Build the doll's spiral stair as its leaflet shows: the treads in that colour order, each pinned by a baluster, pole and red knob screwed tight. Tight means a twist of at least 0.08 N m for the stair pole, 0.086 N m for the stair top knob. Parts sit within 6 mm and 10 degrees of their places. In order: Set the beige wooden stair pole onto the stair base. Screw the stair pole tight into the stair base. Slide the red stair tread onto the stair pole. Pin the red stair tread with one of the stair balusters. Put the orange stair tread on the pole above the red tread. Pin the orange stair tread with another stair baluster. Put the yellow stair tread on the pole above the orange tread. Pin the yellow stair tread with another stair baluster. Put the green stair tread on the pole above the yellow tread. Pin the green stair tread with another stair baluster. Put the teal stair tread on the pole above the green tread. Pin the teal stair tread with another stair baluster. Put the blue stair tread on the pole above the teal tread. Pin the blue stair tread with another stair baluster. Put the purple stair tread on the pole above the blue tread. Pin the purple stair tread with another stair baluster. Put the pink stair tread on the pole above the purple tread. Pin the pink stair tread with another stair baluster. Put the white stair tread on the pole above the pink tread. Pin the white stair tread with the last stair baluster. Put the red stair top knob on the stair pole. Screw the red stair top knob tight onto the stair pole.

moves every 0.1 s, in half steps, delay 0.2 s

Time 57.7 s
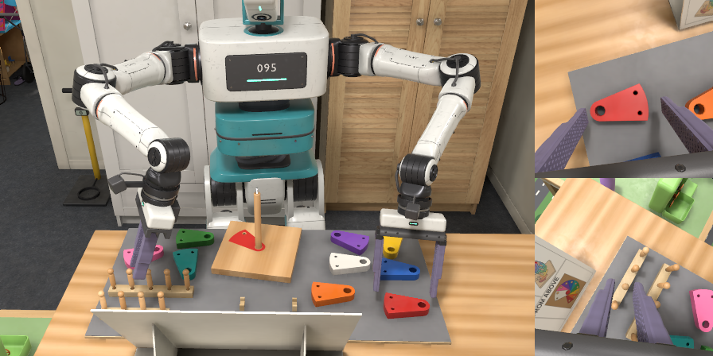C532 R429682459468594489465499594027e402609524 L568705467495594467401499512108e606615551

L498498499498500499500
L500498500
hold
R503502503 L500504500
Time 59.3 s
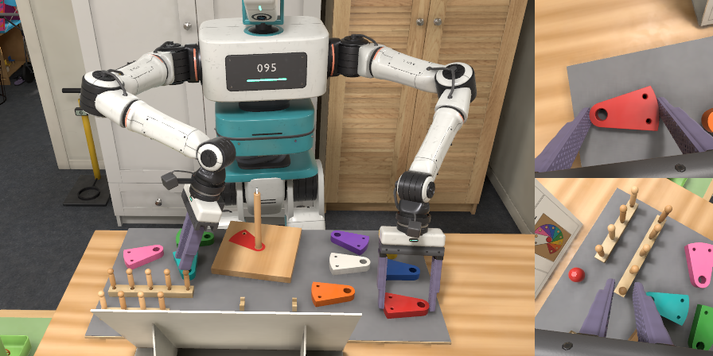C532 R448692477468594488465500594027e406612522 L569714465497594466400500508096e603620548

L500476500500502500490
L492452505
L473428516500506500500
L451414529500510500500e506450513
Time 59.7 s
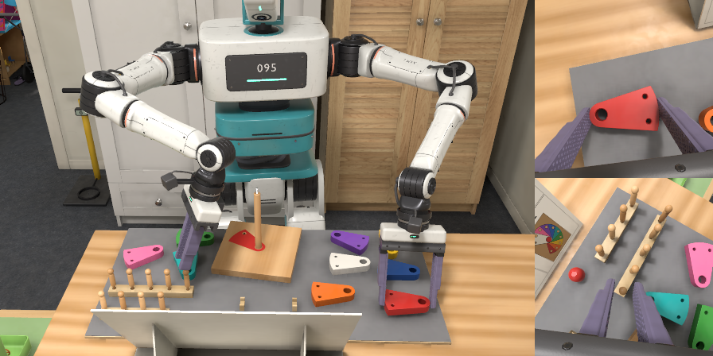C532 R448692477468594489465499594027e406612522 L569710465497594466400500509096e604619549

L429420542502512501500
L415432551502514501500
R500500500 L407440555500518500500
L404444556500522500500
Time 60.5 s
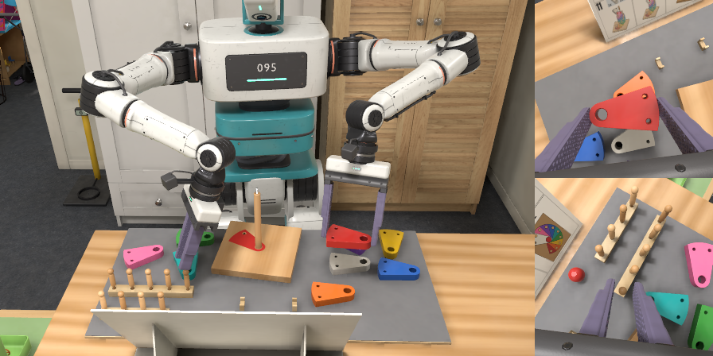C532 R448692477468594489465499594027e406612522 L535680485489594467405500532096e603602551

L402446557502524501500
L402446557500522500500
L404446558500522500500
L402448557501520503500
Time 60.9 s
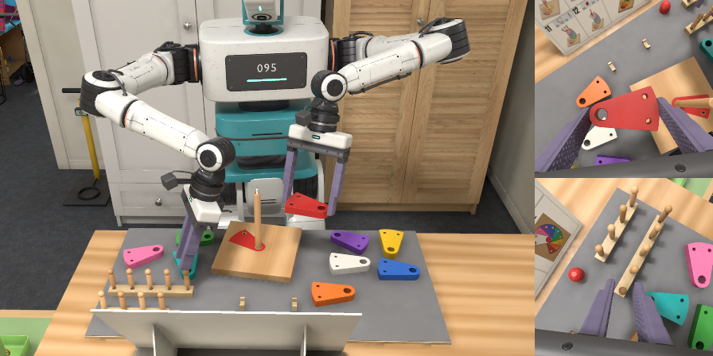C532 R448692477468594489465499594027e406612522 L514669499484594470412500548096e594594548

L402452557501518503500e437462487
L407462555502516501500
L422488548500512500500
L442516534499510502500
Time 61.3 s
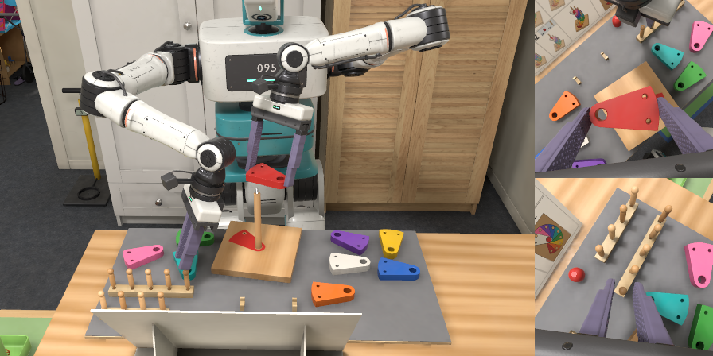C532 R448692477468594489465499594027e406612522 L492657512480594473420500560096e581585544

L470534519
L491538507
L497522501
L500506500500502500500
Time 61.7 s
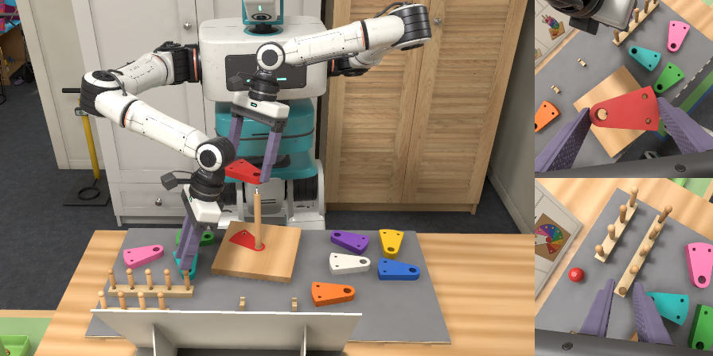C532 R448692477468594489465499594027e406612522 L482662518478594474423500564096e570584541

hold
hold
R501510503 L500508500
R503524503 L500518500
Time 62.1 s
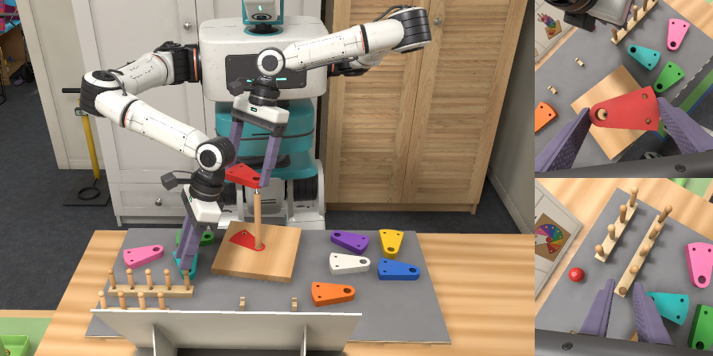C532 R448692477468594489465499594027e406612522 L482663518478594474424500565096e570585540

R503536503 L500524500
R500538500 L500526500
R500534500 L500530500
R500526500 L500534500
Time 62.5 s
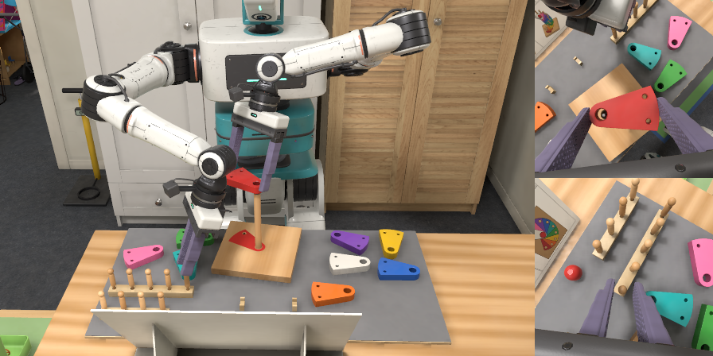C532 R448698478468594489465499594027e407615521 L482667518478594474424500565096e570586540

R500518500 L500548500e488512491
R501512498498500499473 L500562500
L500572500
L500580500
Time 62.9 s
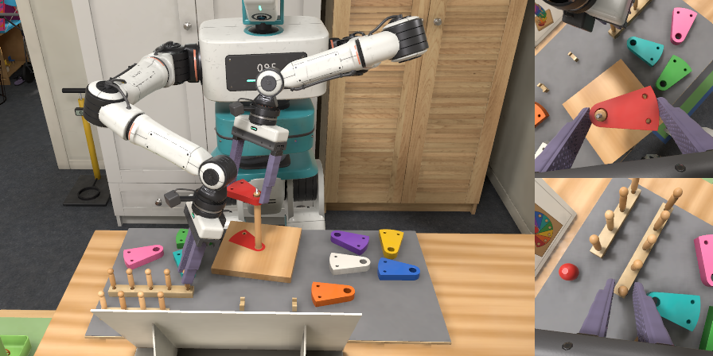C532 R448703478468594489465500594027e407618521 L481677518478594474424500565096e568589538

R500500500 L500582500
L500582500
L500576500
L500566500e485534488
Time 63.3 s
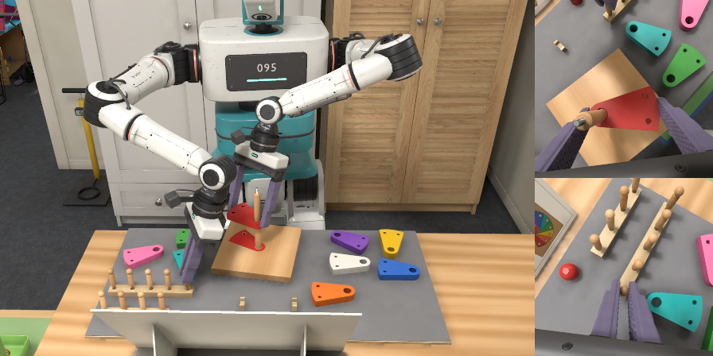C532 R449704478468594488465500594012e407618521 L482695518478594474424500565096e565598533

L500548500
L500532500
L500516500
L500506500
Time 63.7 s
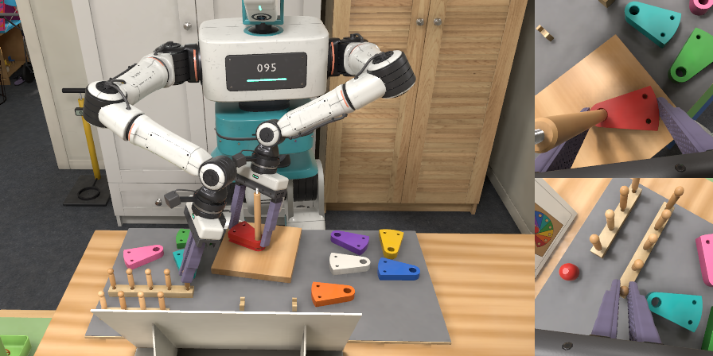C532 R449704478468594488465500594012e407618521 L482708518478594474424500565096e561606531

hold
hold
L500500500500500500512
hold
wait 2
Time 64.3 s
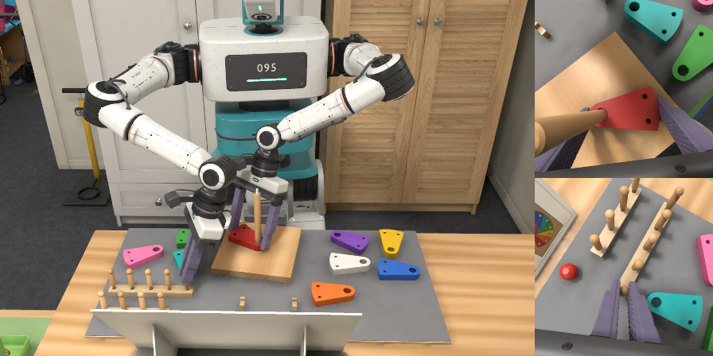C532 R449704478468594488465500594012e407618521 L482709518478594474424500565096e561608530

hold
hold
L502496501
L508484507500498500500
L516470514500496500500
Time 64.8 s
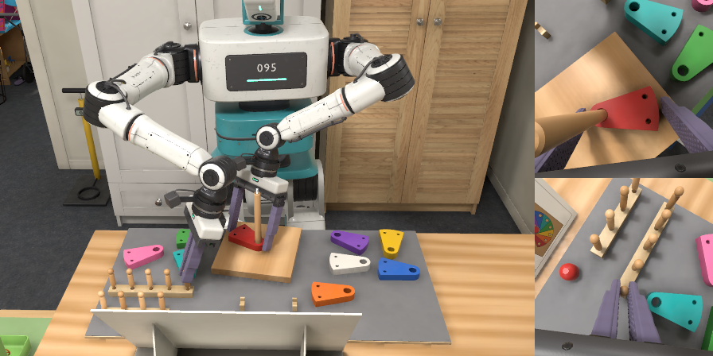C532 R449704478468594488465500594012e407618521 L482709518478594474424500565108e561608530

L534458517500492500500
R500498500 L556452515500486500500
R500484500 L579464500500478500500e567466527
R501468503 L596484478501472498500e574478530
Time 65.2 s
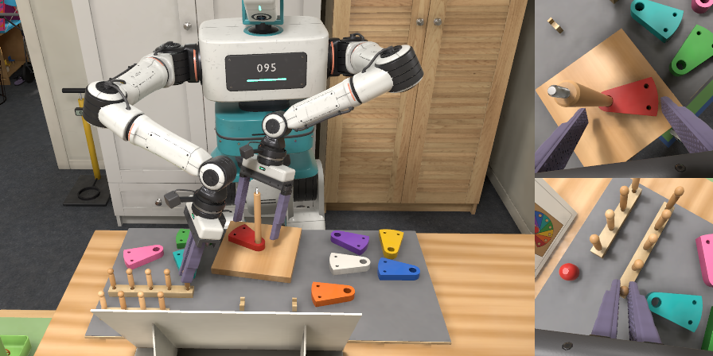C532 R448704478468594488465500594012e407618521 L487702521479594473421500561108e566603532

R505458508502496501500 L601504457503468499500e574496530
R511454521502494501500 L598514443503464499500e567508527
R529462547500486500500 L587518426500462500500e548514520
R545474574500478500500 L576520415498462499500e528516510
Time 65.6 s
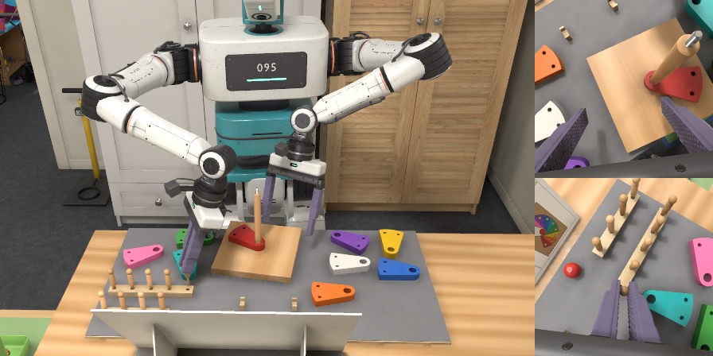C532 R449696479468594488463500593012e406615521 L508699515485594469409499542108e582599538

R554488590502472501500 L562518403499464497500e507516498
R559496599502468501500 L549516397501466498500e489516489
R560500601502466501500 L538516399501470498500
R560500601502466501500 L530512407498474499500
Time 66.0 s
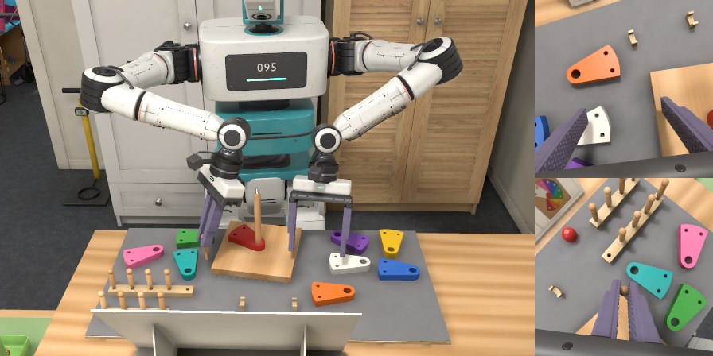C532 R460691496471594482447500585012e407610522 L524703495494594467401499515108e589603541

R560500597502468501500e554488488 L520508429498482499500
R554500590502474501500 L514506452498490499500
R543502569503482499500 L505502476
R527502547503490499500 L501500492
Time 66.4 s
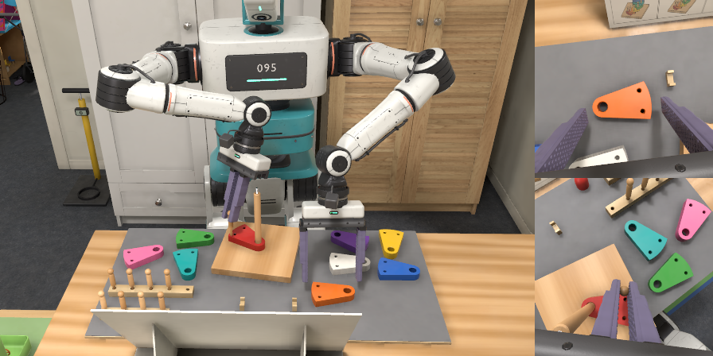C532 R473691518476594475427500569012e416608520 L530706477501594467400500498108e585607537

R512500524
hold
hold
hold
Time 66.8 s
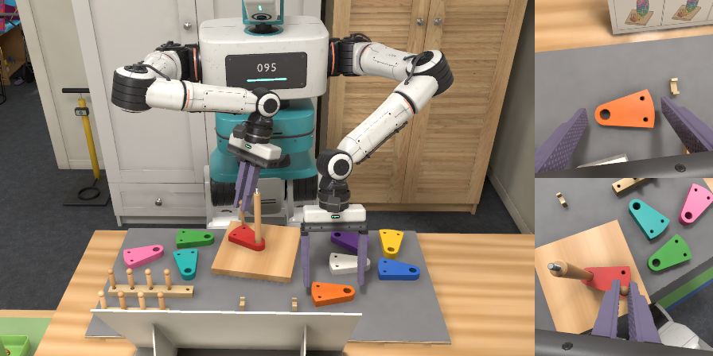C532 R478691527478594474423500564012e425608518 L530706475501594466400500497108e584608537

R503504499 L500502500
R504508500 L501506503
R502510501 L501510503
R500510500502498501500 L499512502
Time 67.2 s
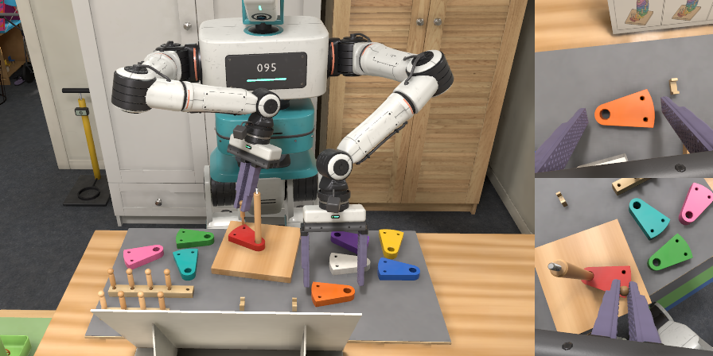C532 R478692526478594474423500564012e425608518 L530706475501594466400500497108e584608537

R500512500 L500512500
R501512498 L500512500
R501510498 L500510500
R500510500 L500510500
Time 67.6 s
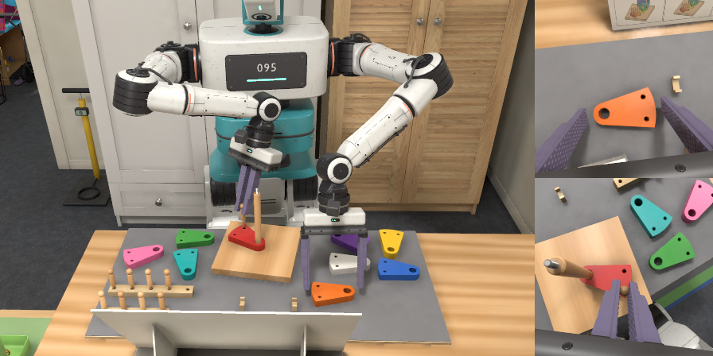C532 R478694526478594475423499563012e425610518 L530709475501594466400500497108e584610536

R500510500 L500512500
R500510500 L500512500
R500510500 L500510500
R500510500 L499510502
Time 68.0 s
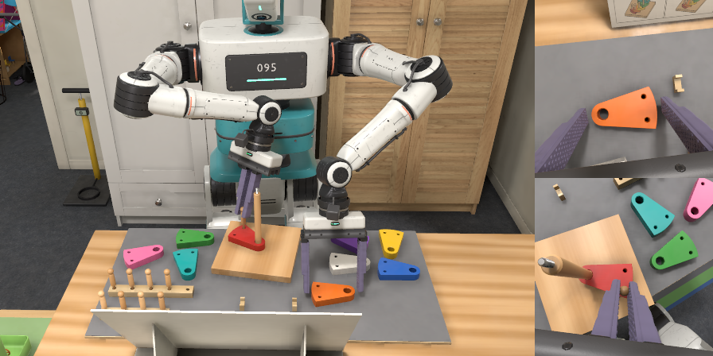C532 R478696526478594475423499563012e426611518 L530711475501594466400500497108e583611536

R500510500 L499512502
R500510500 L500510500500500500460
R500512500 L500504500500500500460
R500512500 L500500500500500500460
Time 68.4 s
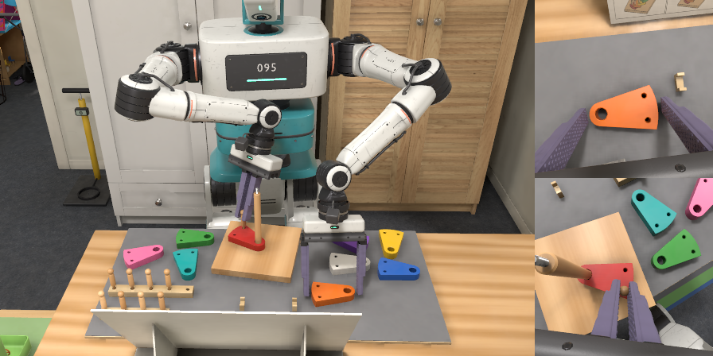C532 R478699526478594475423499563012e426613518 L530714475501594466400500497108e583613536

R500512500 L500500500
R500508500
L500502500500500500490
R500506500 L500500500500500500490
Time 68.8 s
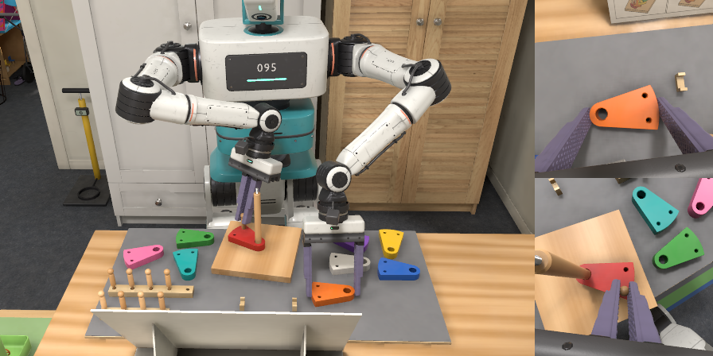C532 R478701526478594475423499563012e426614517 L530714475501594466400500497096e583613536

L500500500500500500490
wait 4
R500500500500500500500
hold
hold
hold
R500500500500500500515
hold
hold
hold
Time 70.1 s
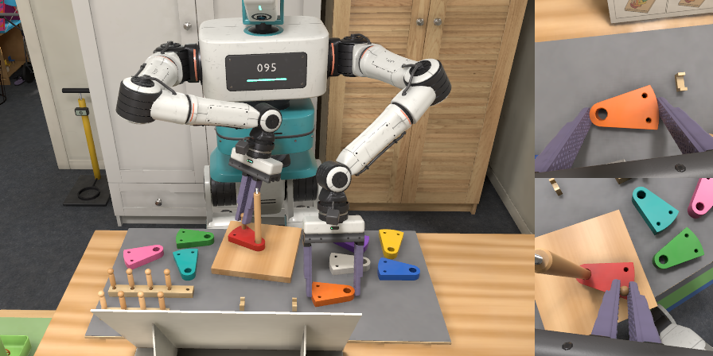C532 R478701526478594475423499563012e427614517 L530714475501594466400500497096e583613536

hold
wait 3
R499496497 L500496500
R494484493 L498480499
R483468483 L496458499
